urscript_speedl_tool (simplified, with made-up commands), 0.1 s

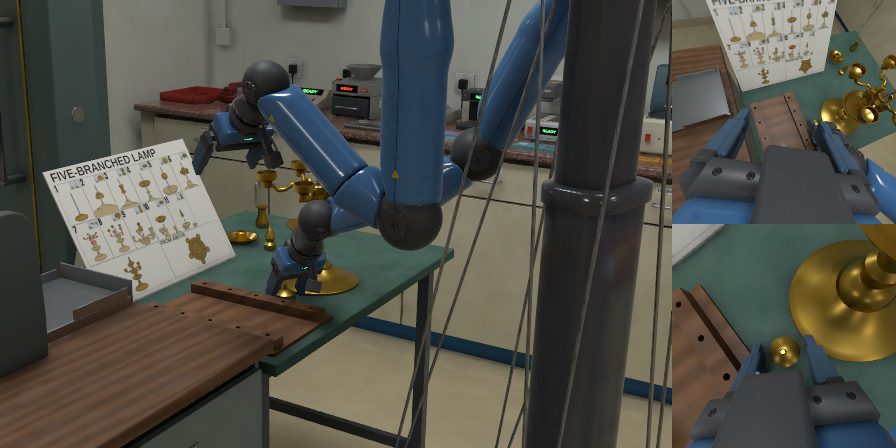R -92 653 1723, -29 82 49, 86 1 51, 58. L -190 348 1554, -37 71 60, 85 0 52, 94. Base. Camera 673, 1 28 96, 100 -2 0

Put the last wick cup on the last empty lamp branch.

right: speedl(in_tool([0.000, 0.000, 0.000, -0.02, 0.01, -0.02]), a=5)
right: rq_move(207)
left: speedl(in_tool([0.000, 0.000, 0.000, 0.00, 0.00, 0.00]), a=5)
left: rq_move(1)
set_base([0.000, 0.000, 0.00])
